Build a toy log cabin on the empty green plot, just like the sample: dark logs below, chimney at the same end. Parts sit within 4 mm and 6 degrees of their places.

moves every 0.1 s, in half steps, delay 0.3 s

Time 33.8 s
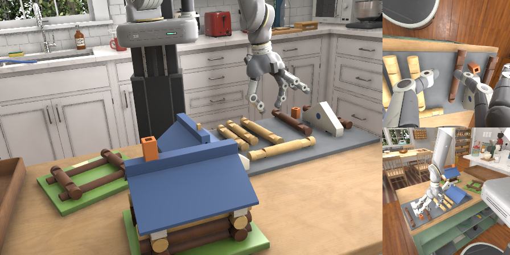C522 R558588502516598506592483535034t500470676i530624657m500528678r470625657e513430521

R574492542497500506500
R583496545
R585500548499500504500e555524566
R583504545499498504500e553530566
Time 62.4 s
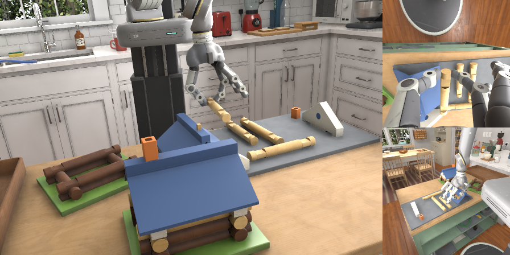C522 R508575494506600501597494522018t500477675i530606671m500519678r470606670e493414527

R432494424499564501500
R431498422499566501500e510522468
R431500422499566501500e516526465
R433500422499564501500e516530462
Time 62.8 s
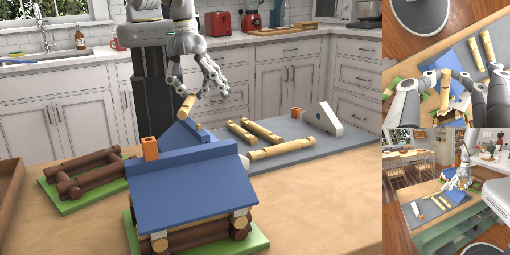C522 R495567479506600498597494476018t500477675i530598675m500519678r470599675e490412528

R433500422499564501500
R433500422499564501500
R433500422499564501500
R433500422497566503500
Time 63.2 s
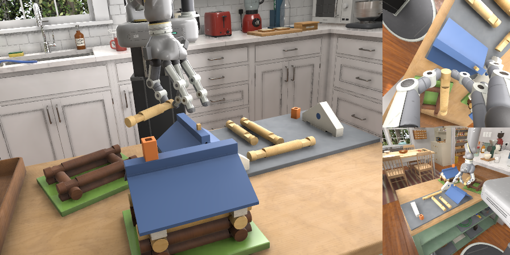C522 R480567462504600496573494432018t500477675i530598676m500519678r470598675e492417519

R433502422497566503500
R432504424499564501500e514562448
R432506424499564501500
R435508424499564501500
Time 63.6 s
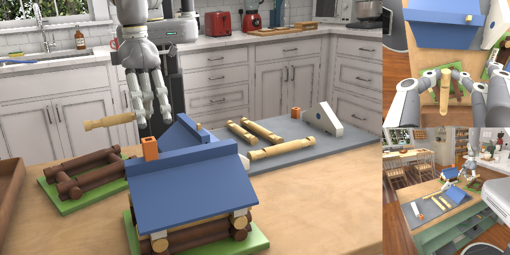C522 R465567444500600494530495405018t500477675i530598676m500519678r470598675e496427509

R435512424499564501500
R432516424499564501500
R433522422499564501500
R438528427499560501500e470590446
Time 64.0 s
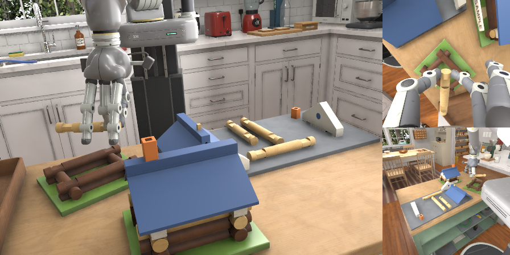C522 R450568427496600496481495402018t500477675i530598676m500519678r470598675e497442497

R446540438499552501500
R458550451497540500500
R476548473496522501500
R492538491496508501500
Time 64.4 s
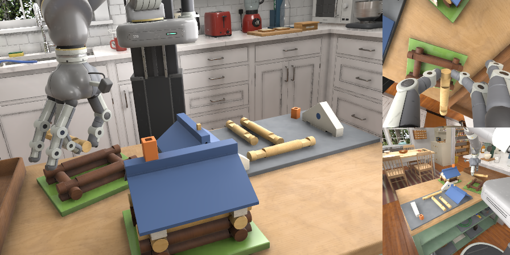C522 R435573410494600499437495423018t500477675i530598676m500519678r470598675e491461483

R500520500
hold
R500500500500500500500
hold
